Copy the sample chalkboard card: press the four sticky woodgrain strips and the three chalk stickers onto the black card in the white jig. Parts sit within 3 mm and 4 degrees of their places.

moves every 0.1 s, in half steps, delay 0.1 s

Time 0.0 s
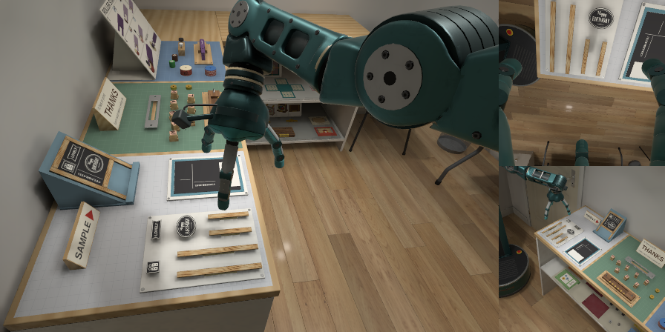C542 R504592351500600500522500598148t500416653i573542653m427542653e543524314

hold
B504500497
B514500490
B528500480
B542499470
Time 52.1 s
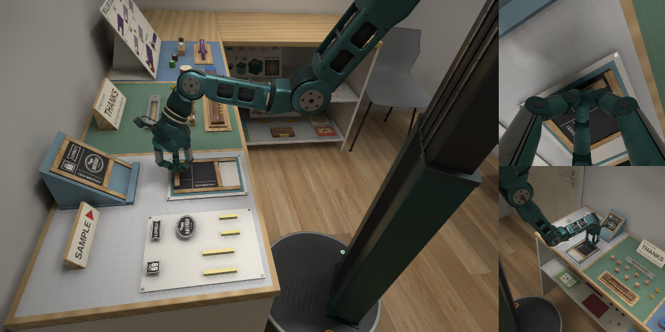C542 R462640400499600509576495565002t500491653i506504652m490506654e542580406

R498504500500502502500
hold
R502500500500500500500
hold
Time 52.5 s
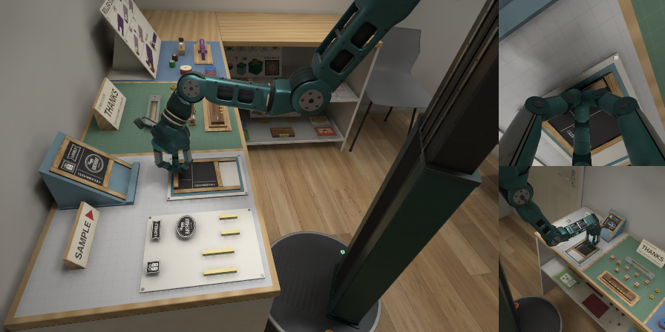C542 R462641400498600509577496563002t500491653i506504652m490506654e543580406

hold
R500502500500504500500
R500504500500508500500
R500506500
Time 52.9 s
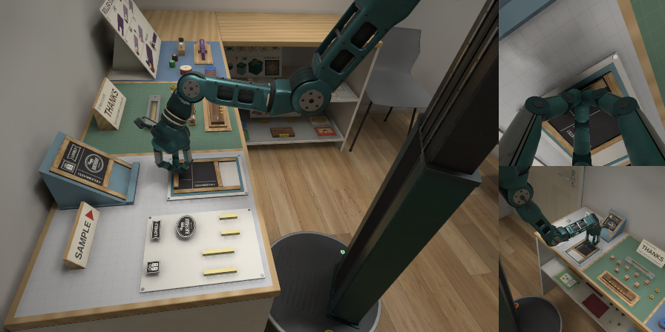C542 R462641400499600510578495562002t500491653i506504652m490506654e543580406

R500506500500504500500
R500508502
R500508502
R500506500
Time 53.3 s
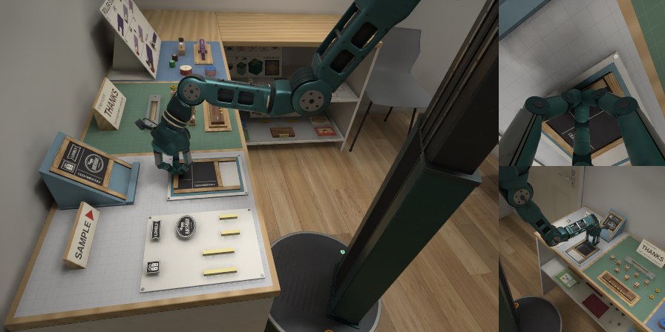C542 R462642401499600510580495560002t500491653i506504652m490506654e543580406

hold
hold
R500502502490500499500
R500504504482500498500
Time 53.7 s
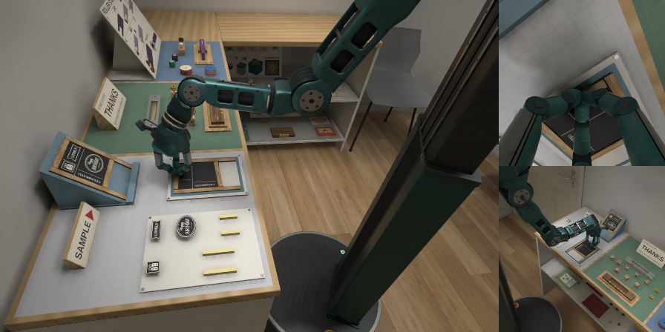C542 R462643401499600509580495560002t500492653i506504652m490506654e543580406

R499508506478500497500
R499510506480500498500
R500512504486500496500
R500514500
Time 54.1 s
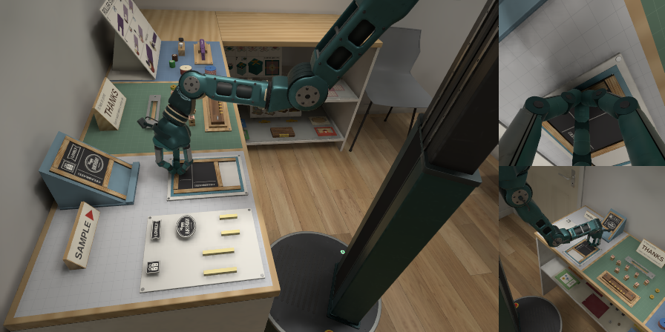C542 R462643401500600495580503560001t500492653i506503651m490506654e541579409

hold
hold
R500506496508500501500
R501500494518500502500t500500498i502501500m503498497
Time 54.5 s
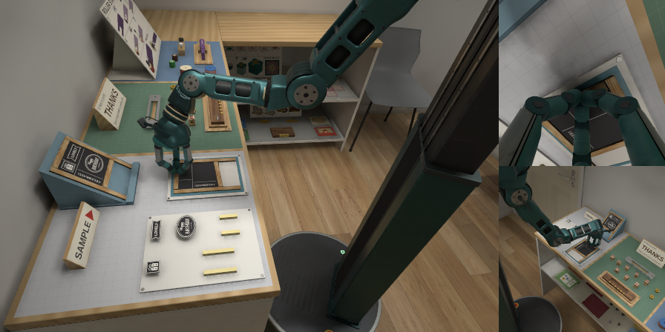C542 R462643401501600494580503560001t500492653i506503651m490506654e540579410

R501498494522500503500t500492499i509505501m496502498
R501498494522500503500t500487499i513507501m491505499
Rt500487500i512507501m489506500
R502498498506500501500
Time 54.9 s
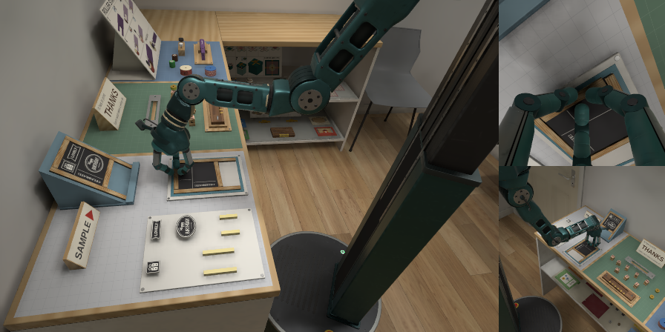C542 R462643401499600509580496560017t500482652i514508652m486508652e542580407

Rm496502500
R500498500
R498490496
R499480490
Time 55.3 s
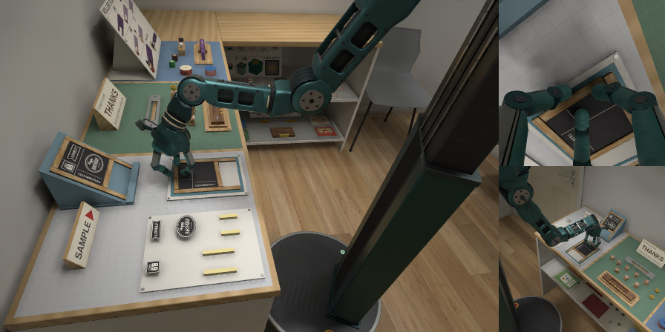C542 R462642401499600510580495560029t500477652i520511652m480511652e543580406

R497470473498500500500
R497466455496498500500
R496468433496498500500
R494474415494498499500
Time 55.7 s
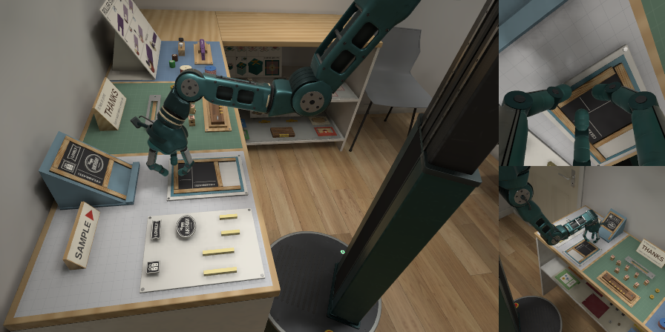C542 R461636394499600508579496561030t500477652i520511652m480511652e542580405

R493480405494498499500
R494488403494496499500
R493494405494496499500
R495500407494498499500
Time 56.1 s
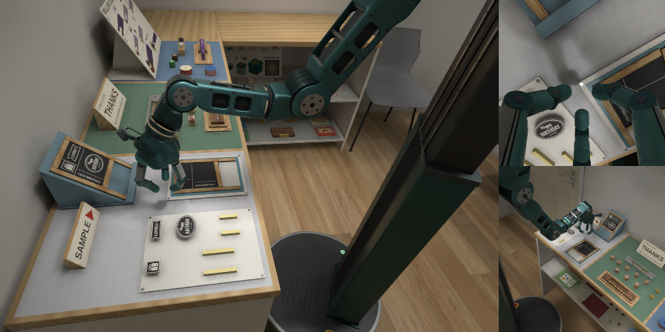C542 R460633375499600504578498563030t500477652i520511652m480511652e539578398

R496506417494498499500
R496510433494498499500
R496514451
R498516466
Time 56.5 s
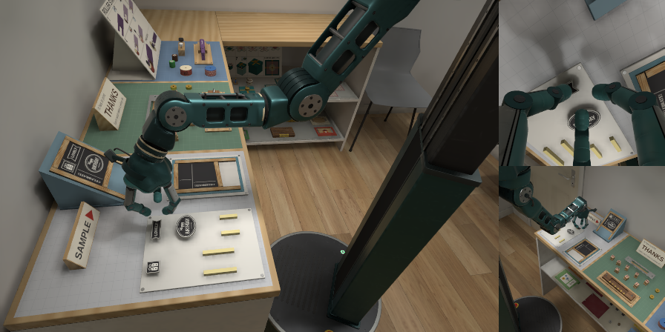C542 R459634359500600501577499564030t500477652i520511652m480511652e535575392

R500516482498500500500
R499510492
R498506498
R500502500
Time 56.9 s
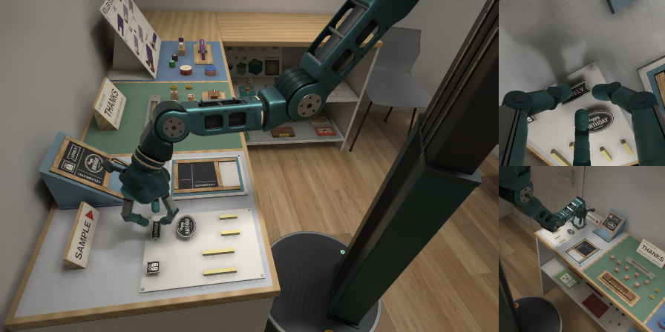C542 R459637355500600500577500564030t500477652i520511652m480511652e534574389

hold
hold
R500510500
R500520500
R500522500
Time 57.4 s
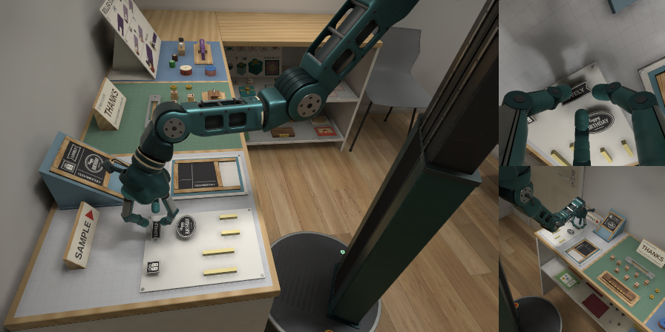C542 R459638355500600500577500564030t500477652i520511652m480511652e534573389

R500516500
R500510500
hold
R500502500
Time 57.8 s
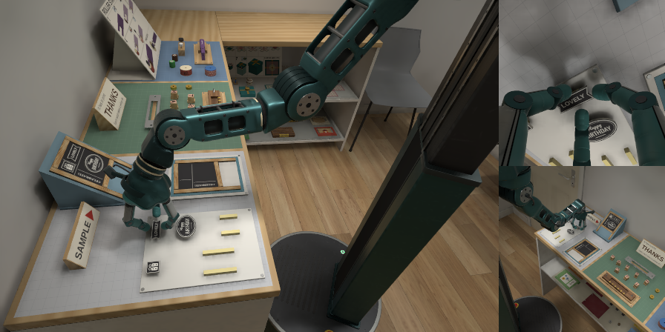C542 R459642355500600500577500564030t500477652i520511652m480511652e533573389

hold
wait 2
Rt500505500i496497500m504498500
Rt500511500i491495500m509495500
Rt500511500i490494500m510494500
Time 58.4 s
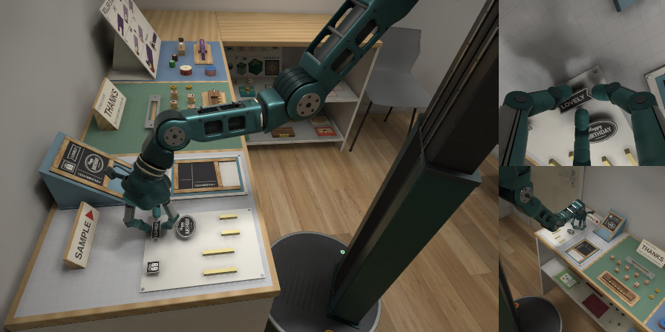C542 R459642355500600500577500564026t500479652i518511652m481511652e533573389

Rt500502499i497498499m503498499
Rt500502499i496497498m505497498
hold
Rm504498498
Rt500502499
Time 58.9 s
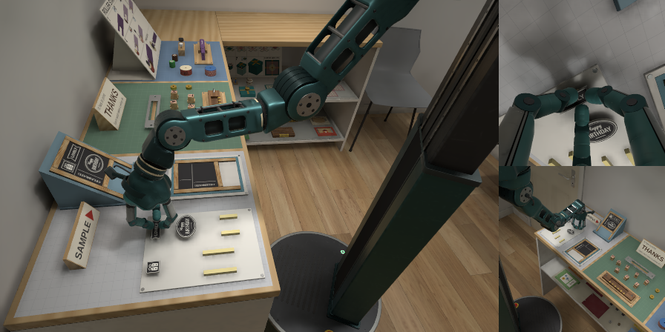C542 R459642355500600500577500564012t500486652i512507652m487508652e533573389

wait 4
R500500500
R500498500
R500492504
R501480508
R505474523
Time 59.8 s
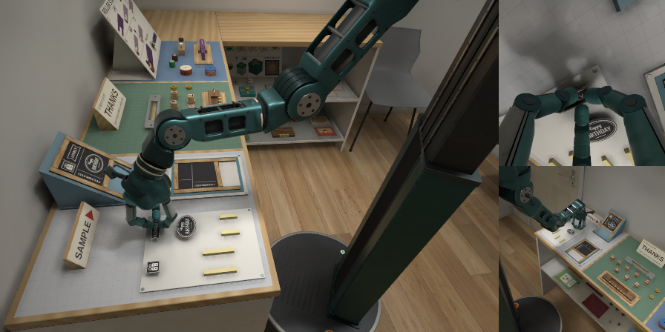C542 R459641355500600500577500564012t500486652i511506652m487508652e534573389

R507470543
R512474568
R514478588
R518486603
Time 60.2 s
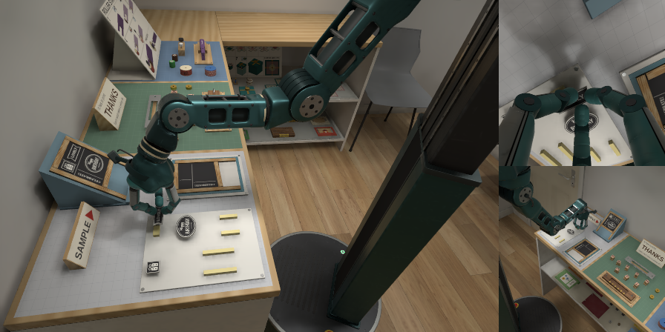C542 R460635363500600500577500564012t500486652i511506652m487508652e537576394

R517492607
R517500607
R515506607
R514510598
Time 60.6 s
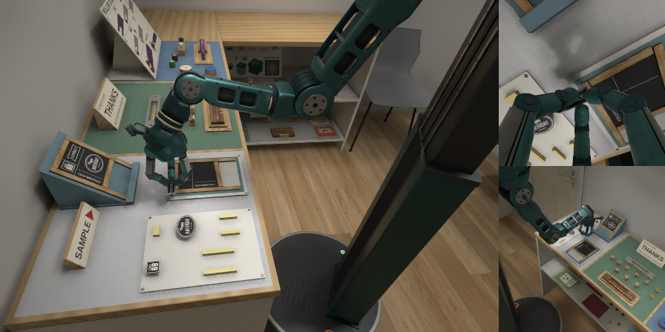C542 R464634384500600499577501564012t500486652i511506652m487508652e543580403

R512514584
R510518564
R509520545
R505518529
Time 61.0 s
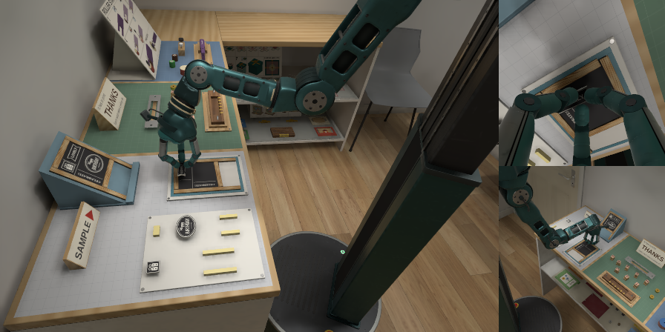C542 R466636402500600499577500564012t500486652i511506652m487508652e546582409

R502514514
R501510506
hold
hold
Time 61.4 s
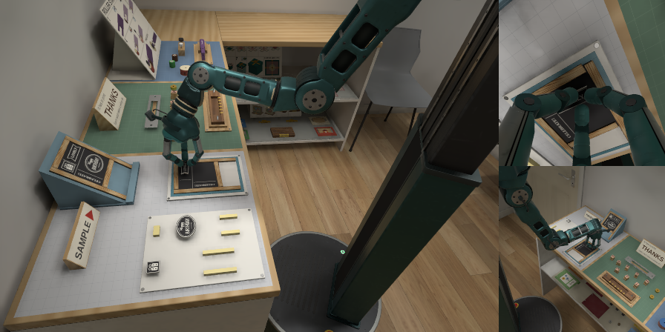C542 R467639406500600500577500564012t500486652i511506652m487508652e546582410

hold
R500510500
R500520502
R500520502
R498512500502500502500
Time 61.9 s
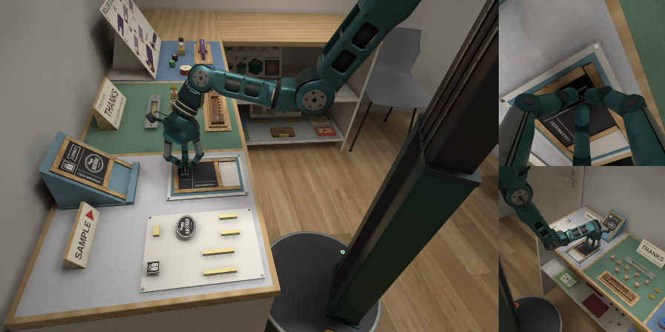C542 R467641406500600500577500564012t500486652i511506652m487508652e546582410

R500506500
R502504500500500500500
hold
hold
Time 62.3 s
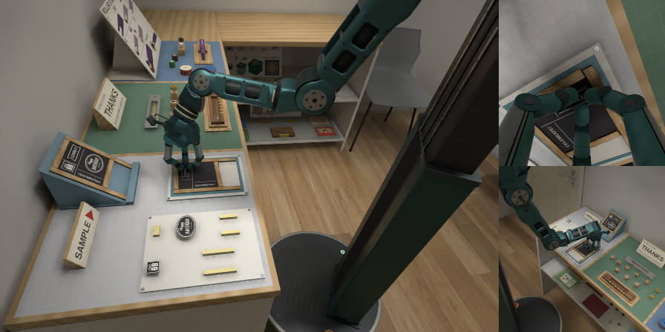C542 R467643406500600500577500564012t500486652i511506652m487508652e547582410

hold
Rt500501500i500500499m502499499
R500498500t500498500i502501500m500500499
Rt500497500i504502501m498501500
Rt500496500
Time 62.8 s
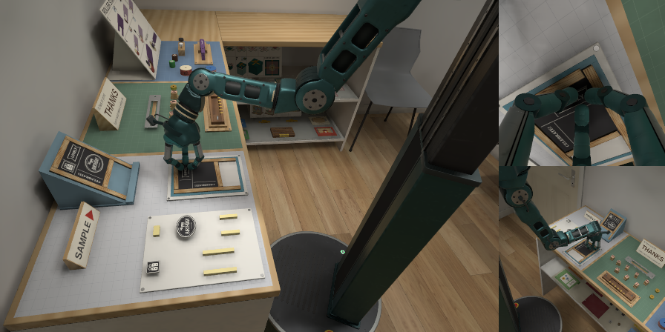C542 R467643406500600500577500564013t500485652i512507651m487508652e546582410

Rt500498501i503502501m498501501
hold
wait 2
R500494500
R500490498
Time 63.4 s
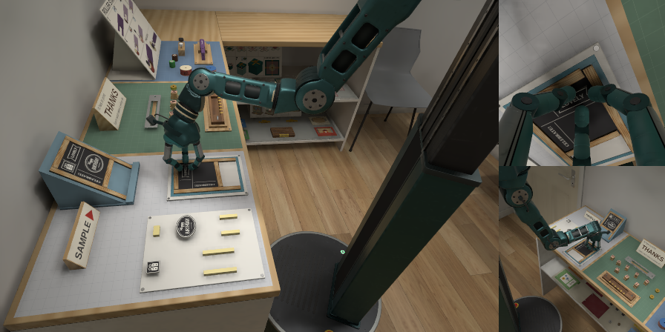C542 R467643406500600500577500564019t500482653i515509652m485509653e546582410

R496490498502500502500
R495492495502500504500
R489494491503500508500
R488498486505500513500
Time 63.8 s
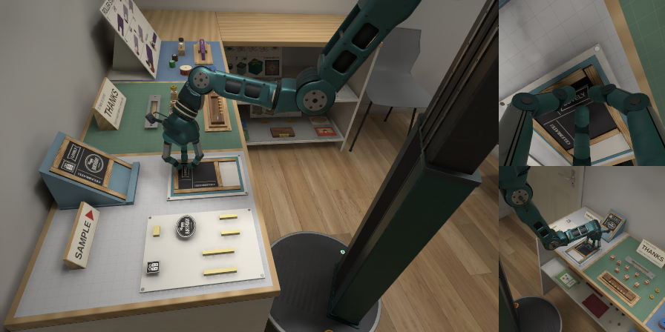C542 R467641406498600501577501564019t500482653i515509652m485509653e547582410

R489502489
R495506493501500506500
R496510498
R500514500
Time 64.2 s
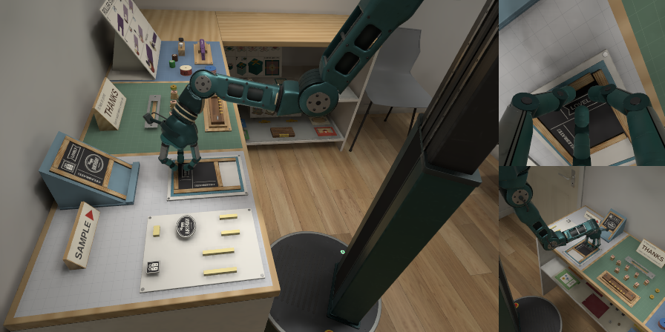C542 R464641404492600503577504564019t500482653i515509652m485509653e548582408

R500514500
R500514500
R498514502
R498514502
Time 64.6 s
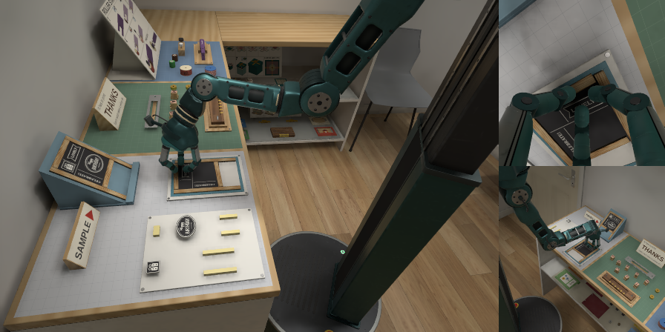C542 R465643404492600503577505564018t500482653i515509652m486508651e548582408

Rm498501502
Rm497502502
R500510500t500496500i503502501m494504503
R498502496502498500500t500492500i507504501m490506503
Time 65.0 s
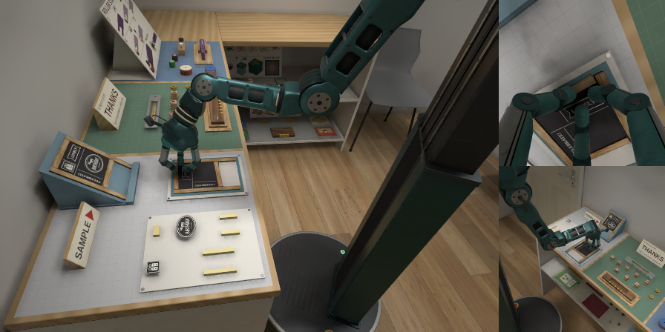C542 R464643404491600503577505564017t500483652i515509652m487508651e548582408

R500490486502496498500t500491500i508505500m488507503
R500480464500492498500t500495500i506503500m487507503
R499472443500490498500t500499500i501501500
R497470421500484498500t500501500m501500499
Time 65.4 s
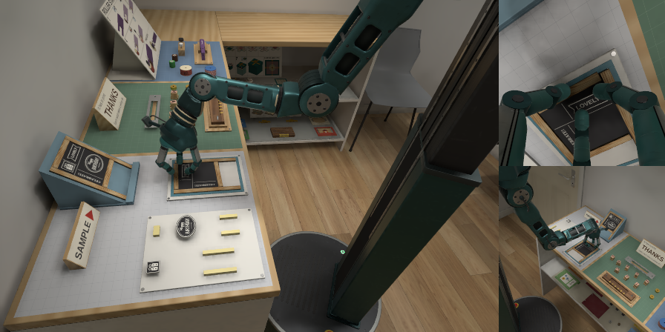C542 R464641400492600503575504566035t500475652i522513652m477513653e548582407

R498472403498480498500m504498499
R498478395498480496500t500501500i499499500m505497499
R499482393498480496500
R497484393498478496500
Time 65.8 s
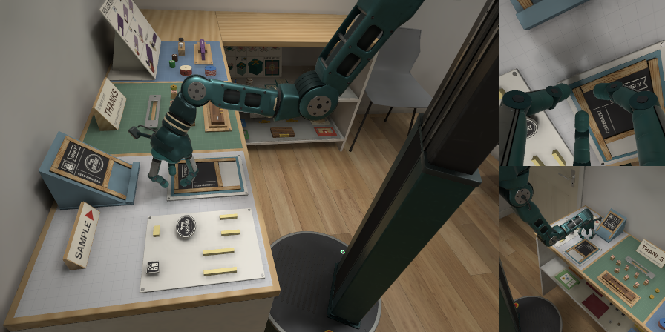C542 R464636382494600502567503575033t500476652i521512653m478513653e545581402

R497486391498478496500
R499488391498478496500
R499490393498478498500
R497492393498478498500
